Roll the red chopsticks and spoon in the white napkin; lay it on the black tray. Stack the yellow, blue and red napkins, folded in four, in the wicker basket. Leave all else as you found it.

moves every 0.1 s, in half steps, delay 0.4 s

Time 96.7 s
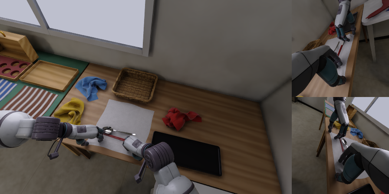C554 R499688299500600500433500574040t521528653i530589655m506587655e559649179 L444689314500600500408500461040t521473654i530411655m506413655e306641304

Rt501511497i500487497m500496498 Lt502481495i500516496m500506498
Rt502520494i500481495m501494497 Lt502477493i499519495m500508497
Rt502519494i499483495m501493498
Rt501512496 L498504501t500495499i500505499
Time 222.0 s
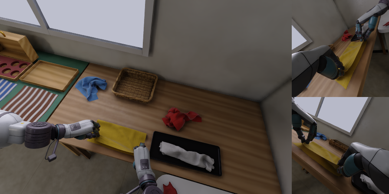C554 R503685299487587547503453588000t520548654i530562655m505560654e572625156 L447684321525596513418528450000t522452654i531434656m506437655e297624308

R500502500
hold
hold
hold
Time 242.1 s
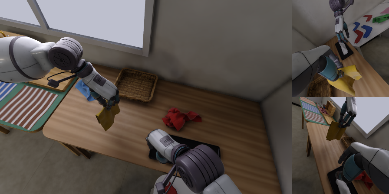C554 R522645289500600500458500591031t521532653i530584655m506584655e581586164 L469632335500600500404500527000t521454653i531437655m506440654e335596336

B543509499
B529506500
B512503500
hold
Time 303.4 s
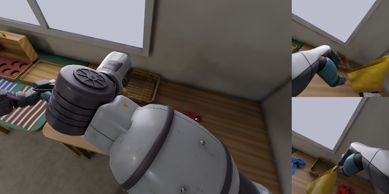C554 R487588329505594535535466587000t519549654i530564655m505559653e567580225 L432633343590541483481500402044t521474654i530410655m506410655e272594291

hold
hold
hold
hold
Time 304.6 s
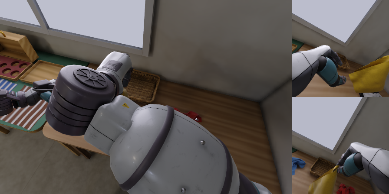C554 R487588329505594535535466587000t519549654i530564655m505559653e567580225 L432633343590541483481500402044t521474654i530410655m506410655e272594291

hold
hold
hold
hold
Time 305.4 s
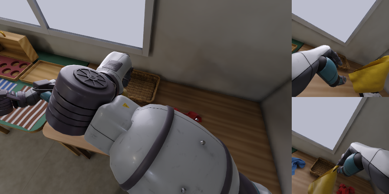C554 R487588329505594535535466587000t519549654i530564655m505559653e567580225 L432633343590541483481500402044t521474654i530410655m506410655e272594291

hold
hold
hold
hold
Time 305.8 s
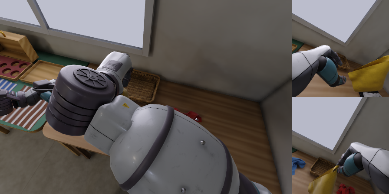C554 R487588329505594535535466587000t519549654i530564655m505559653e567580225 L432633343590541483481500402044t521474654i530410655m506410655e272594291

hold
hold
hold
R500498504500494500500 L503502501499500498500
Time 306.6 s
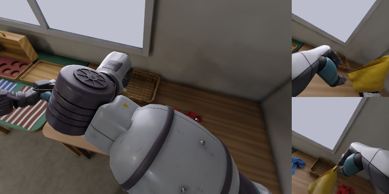C554 R487588329505594535535466587000t519549654i530564655m505559653e567580225 L432633343590541483481500402044t521474654i530410655m506410655e272594291

R501496509501480502500e509508480 L505504497
R499496510501478502500e507512484 L506504499502500499500
R502498511500478500500e507508484 L507506500501498497500
R502498511500478500500e507506484 L506506499
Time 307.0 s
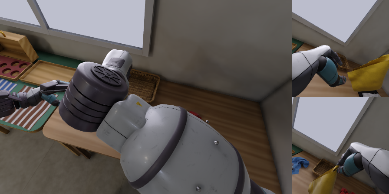C554 R487587331501594535524465591000t519549654i530564655m505559653e568581222 L433634343590540483482500402044t521474654i530410655m506410655e272595292

R500496512501478502500e504506488 L506504499
R500496512501476502500 L506504499499500498500
R500496512501476502500 L506504499
R500496512500476500500 L506504499501498497500
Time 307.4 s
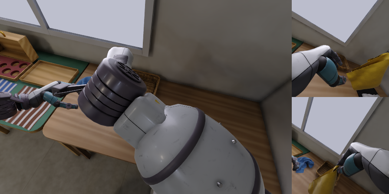C554 R487586333496594535509465593000t519549654i530564655m505559653e570582218 L434635342591539484483500401044t521474654i530410655m506410655e273597292

R501496513500476500500 L506504499
R501496513501474502500 L508506497499498498500
R501496513501474502500 L508504497
R501496513500474500500 L508504497499500498500
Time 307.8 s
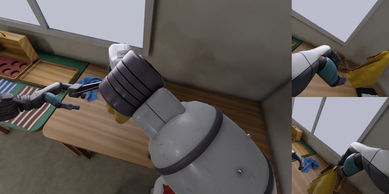C554 R487586336489593534493465593000t519549654i530564655m505559654e571583216 L436636342591538484483500401044t521474654i530410655m506410655e274599293

R500496512498474501500 L506504499501500497500
R498496513498474501500e496502509 L506506499501498497500
R500496514501476502500 L506506499e505506504
R500496512501476502500 L508504497499498498500
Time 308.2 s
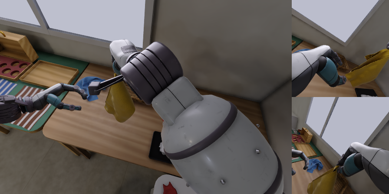C554 R487585338483593532476465591000t519549654i530564655m505559654e571585216 L437637341592537485484500401044t521474654i530410655m506410655e275602293

R500496512500478500500 L506502499
R500500512500478500500 L505506497499500498500
R498498513500478500500 L504504500
R500498512498480501500 L506504499499498498500
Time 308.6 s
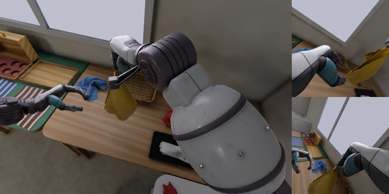C554 R486584341478593528460465585000t519549654i530563655m505559654e570586218 L438637341593535486485500401044t521474654i530410655m506410655e276604294

R499496510500480500500 L506504499
R501498509500482500500 L505504497
R499498510500482500500 L506502499501500497500
R500496512500482500500 L506504499
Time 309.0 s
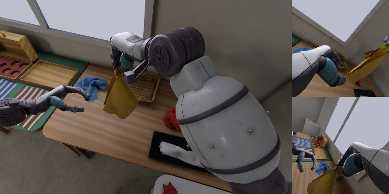C554 R486583343473593524447465577000t519549654i530563655m505559654e568588222 L440638341593534486485500401044t521474654i530410655m506410655e277606294

R499498510500484500500 L504504500
R499498506500490500500
hold
R502498499
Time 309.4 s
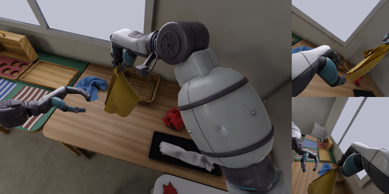C554 R486583345470593520437465569000t519549654i530563655m505559654e565590227 L441639340594533487486500401044t521474654i530410655m506410655e277608294

hold
hold
hold
hold
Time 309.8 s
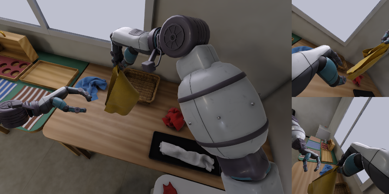C554 R486583346469593518433465565000t519549654i530563655m505559654e563591230 L442639340594533487486500401044t521474654i530410655m506410655e278609294

hold
hold
hold
hold
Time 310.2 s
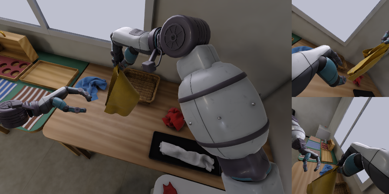C554 R486583346469593518433465565000t519549654i530563655m505559654e564591230 L442639340594533487486500401044t521474654i530410655m506410655e278609294

hold
hold
hold
hold
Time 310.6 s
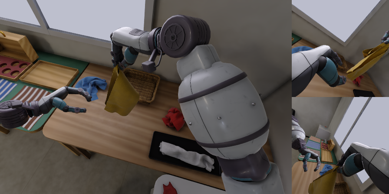C554 R486582346469593518433465565000t519549654i530563655m505559654e564591230 L442639340594533487486500401044t521474654i530410655m506410655e278609294

hold
hold
L518506496
L538514493
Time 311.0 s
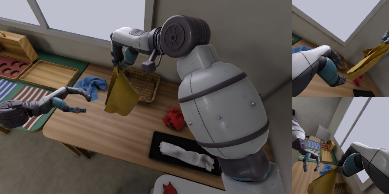C554 R486582346469593518433465565000t519549654i530563655m505559654e564591230 L442639340594533487486500401044t521474654i530410655m506410655e278609294

L550518490
L553518491
L552518489
L546514490e539540521
Re502494499 L527508495
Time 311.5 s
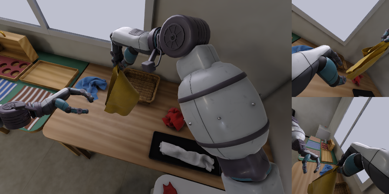C554 R486582346469593518433465565000t519549654i530563655m505559654e564591230 L445641339594533487486500401044t521474654i530410655m506410655e281613296

hold
hold
hold
hold
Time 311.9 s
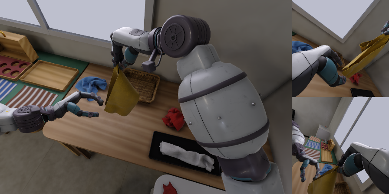C554 R486583346469593518433465565000t519549654i530563655m505559654e564591230 L456644337594533487486500401044t521474654i530410655m506410655e289624300

hold
R500500500
hold
hold
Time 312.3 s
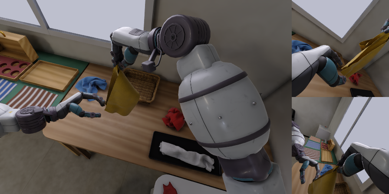C554 R486582346469593518433465565000t519549654i530563655m505559654e564590230 L457645337594533487486500401044t521474654i530410655m506410655e290625301

L502502499
L511506498
L521512496
L527514495
L526514493
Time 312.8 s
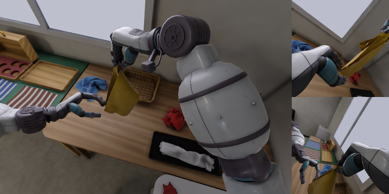C554 R486582346469593518433465565000t519549654i530563655m505559654e564590230 L457645337594533487486500401044t521474654i530410655m506410655e290625301

L516508495
hold
hold
hold
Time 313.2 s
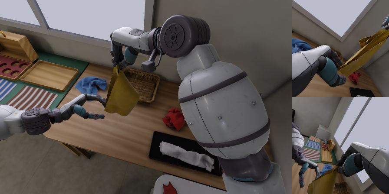C554 R486582346469593518433465565000t519549654i530563655m505559654e564590230 L461647336594533487486500401044t521474654i530410655m506410655e294628302

Lt500497500i500502500m500501500
Lt500494500i500505500m500505500
Lt500494500i500506500
Lt500494500i500506500m500505500
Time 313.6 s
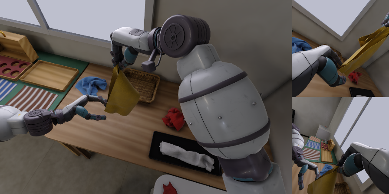C554 R486582346469593518433465565000t519549654i530563655m505559654e564590230 L463648336594533487486500401044t521474654i530410655m506410655e296631302

Lt500495500i500506500m500505500
Lt500495500i500506500m500505500
Lt500496500i500506500m500505500
Lt500495500i500506500m500505500
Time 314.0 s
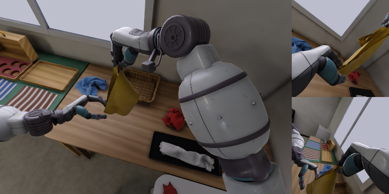C554 R486582346469593518433465565000t519549654i530563655m505559654e564590230 L463648336594533487486500401034t522469654i530415655m506414655e296631302

Lt500495500i500506500m500505500
Lt500495500i500506500m500505500
Lt500495500i500506500m500506500
Lt499495500i500506500m500506500
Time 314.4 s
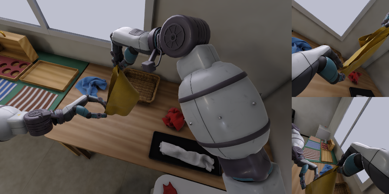C554 R486582346469593518433465565000t519549654i530563655m505559654e564590230 L463648336594533487486500401022t522463654i530422655m506420655e296631302

Lt499495500i500507500m500506500
Lt500495500i500507500m500506500
Lt500494500i500507499m500506500
Lt500494500i500506499m500506500
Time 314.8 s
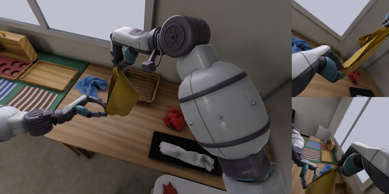C554 R486582346469593518433465565000t519549654i530563655m505559654e564590230 L463648336594533487486500401009t522457654i530429655m506427655e296631302

Lt500493499m500506499
Lm500501499
Lt501489497i499508498m500502499
Lt502483494i499511496m500503498
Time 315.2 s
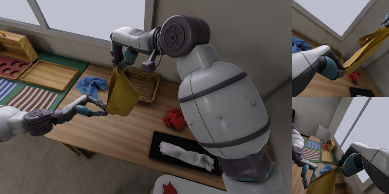C554 R486582346469593518433465565000t519549654i530563655m505559654e564590230 L463648336594533487486500401000t521453654i530435656m506434655e296631302

Lt503481493i499513495m500504498
Lt503482494
hold
hold
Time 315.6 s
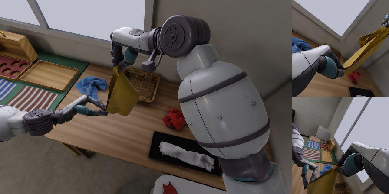C554 R486582346469593518433465565000t519549654i530563655m505559654e564590230 L463648336594533487486500401000t520451654i530436655m506438654e296631302

hold
hold
hold
hold
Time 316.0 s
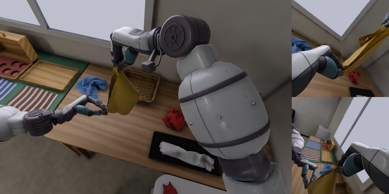C554 R486582346469593518433465565000t519549654i530563655m505559654e564590230 L463648336594533487486500401000t520450654i531436655m506439653e296631302

hold
hold
hold
hold
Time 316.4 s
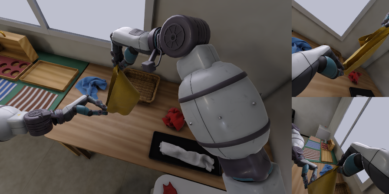C554 R486582346469593518433465565000t519549654i530563655m505559654e564590230 L463648336594533487486500401000t520450654i531436655m506439653e296631302

hold
hold
hold
hold
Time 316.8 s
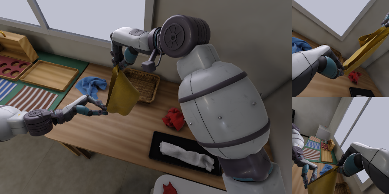C554 R486582346469593518433465565000t519549654i530563655m505559654e564590230 L463648336594533487486500401000t520450654i531436655m506439653e296631302

hold
hold
hold
L490492504
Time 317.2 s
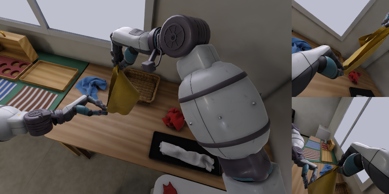C554 R486582346469593518433465565000t519549654i530563655m505559654e564590230 L463648336594533487486500401000t520450654i531436655m506439653e296631302

L480486505
L472480508
L469480507
L472478508e475462497
L476482508
L487490506
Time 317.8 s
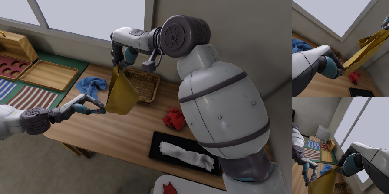C554 R486582346469593518433465565000t519549654i530563655m505559654e564590230 L460646337594533487486500401000t520450654i531436655m506439653e294629302

L494498501
hold
hold
hold
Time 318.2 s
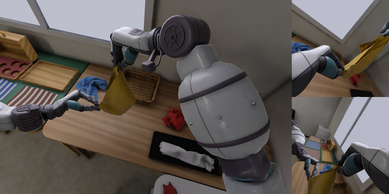C554 R486582346469593518433465565000t519549654i530563655m505559654e564590230 L454642338594533487486500401000t520450654i531436655m506439653e289622301

hold
hold
hold
hold
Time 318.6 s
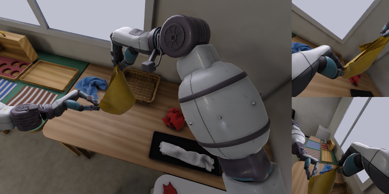C554 R486582346469593518433465565000t519549654i530563655m505559654e564590230 L454642338594533487486500401000t520450654i531436655m506439653e288621301

hold
hold
hold
hold
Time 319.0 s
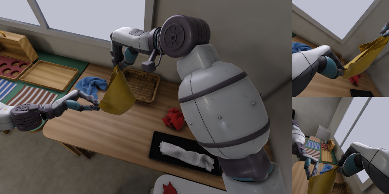C554 R486582346469593518433465565000t519549654i530563655m505559654e564590230 L454642338594533487486500401000t520450654i531436655m506439653e288621301

hold
hold
hold
hold
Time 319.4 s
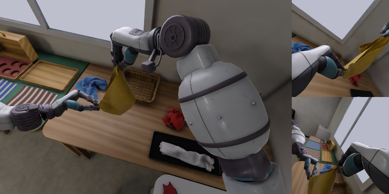C554 R486582346469593518433465565000t519549654i530563655m505559654e564590230 L454642338594533487486500401000t520450654i531436655m506439653e288621301

R510506496496504505500 L489492502503500505500
R517512494495510510500 L477482505505500511500
R524516492494512513500 L473476505507500515500
R524518490492512514500 L473476505508500514500
R521520492492514514500 L474476507508500514500
R519522493492514514500 L474476507507502515500
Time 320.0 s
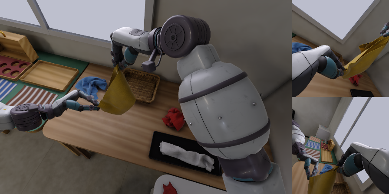C554 R487583346468593518434465566000t519549654i530563655m505559654e564591229 L453641339593534487486500401000t520450654i531436655m506439653e287620301

R518522491492514514500 L475474506508502516500
R520524490493514516500 L475470506508500516500
R520526490492514517500 L477468505508500516500
R517530489492514517500e513516464 L477466505509502518500
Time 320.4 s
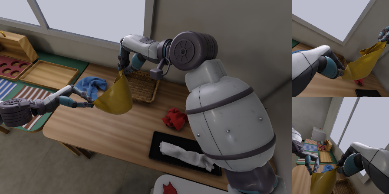C554 R491586344461591516444462574000t519549654i530563655m505559654e567595223 L447637340589544490486505401000t520450654i531436655m506439653e283610300

R514530489492516517500 L479464508511502517500
R511532488490516518500 L479460508511502517500
R511536488490516518500 L481458507510500520500
R510536489490516518500 L484456508510500520500
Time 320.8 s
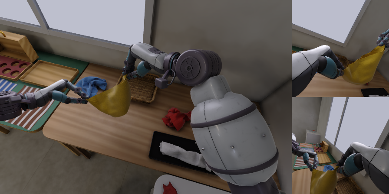C554 R495591342452586516456461581000t519549654i530563655m505559654e569600217 L442631341584554492485508401000t520449654i531436655m506439653e280601300

R507538489490518518500 L486456508510500520500
R504540488491518520500 L488456507510502520500
R503540489491518520500 L490454506510502520500
R500542488491518520500 L494454506512500519500e516486518
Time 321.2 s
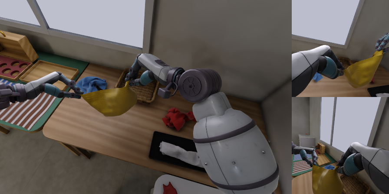C554 R497598340443581516471462588000t519549654i530563655m505559654e572604209 L437623343576565496483514402000t520449654i531436655m506439653e278595299

R497540488490518518500 L499454506513500520500
R493542488488518519500 L500454504511500521500
R491540489491518520500e504508472 L500456504510502520500
R489540490491518520500e504506472 L503456505510502520500
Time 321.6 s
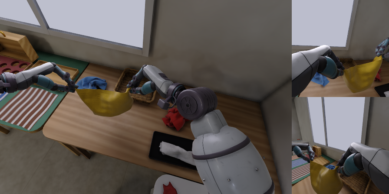C554 R498606337435573518488466593000t519549654i530563655m505559654e573609201 L434614345566575500480518404000t520449654i531436655m506439653e279592301

R486536490490516518500e504506476 L505456504510500520500
R485536491490516518500 L509458504509500518500
R483536492492516517500 L511462503511500517500
R481534493492516517500 L514462503511500517500
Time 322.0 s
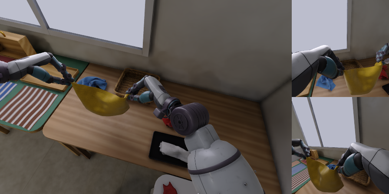C554 R496614335428565522505472596000t519549654i530563655m505559654e574611194 L433605346555583507477523405000t520449653i531436655m506439653e284590306

R480530494491514515500 L513466502511500517500
R480528494492514514500 L514468500508500516500
R480528494492514514500 L515470502508500516500
R478526495492514514500 L517472501507500515500e542482530
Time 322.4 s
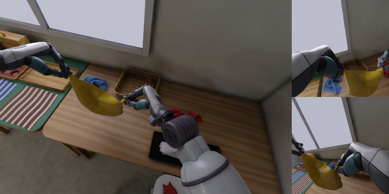C554 R493621333422557527519480596000t519549654i530563655m505559654e574613190 L434596347543589513473526407000t519449653i531436655m506439653e293589314

R476524496492514514500 L519474500508500514500
R476522496494514513500 L518474498508500514500
R474522495494512513500 L518476498508502514500
R476518496493512511500 L519478500507502515500
